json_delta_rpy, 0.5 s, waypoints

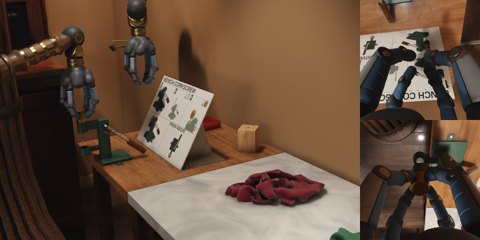R 368 117 205, 0 0 -100, 96 29 0, 30, tips 0 -25 178, 25 -1 178, 2 24 178, -24 1 179. L 441 401 280, 0 0 -100, -99 -16 0, 29, tips 0 24 179, 24 0 179, 0 -24 178, -25 0 179. Base. Camera 1671 -1134 699, -54 79 -29, 83 55 -5

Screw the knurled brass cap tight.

{"right": {"position": {"x": -0.3, "y": 0.7, "z": 0.4}, "rotation": {"roll": 0.1, "pitch": -0.2, "yaw": -62.1}, "grip": 0.08, "thumb": {"thumb_x": 0.0, "thumb_y": 13.3, "thumb_z": -7.0}, "index": {"index_x": -19.2, "index_y": 0.2, "index_z": -10.4}, "middle": {"middle_x": -1.5, "middle_y": -19.7, "middle_z": -11.0}, "ring": {"ring_x": 21.8, "ring_y": -3.5, "ring_z": -11.9}}, "left": {"position": {"x": -0.1, "y": 0.0, "z": 0.1}, "thumb": {"thumb_x": 0.0, "thumb_y": -0.5, "thumb_z": 0.1}, "index": {"index_x": -0.4, "index_y": 0.0, "index_z": -0.3}, "middle": {"middle_x": 0.0, "middle_y": -0.1, "middle_z": 0.0}, "ring": {"ring_x": -0.1, "ring_y": 0.0, "ring_z": 0.0}}, "base": {"forward": 0.0, "left": 0.1, "turn_left": 0.0}}
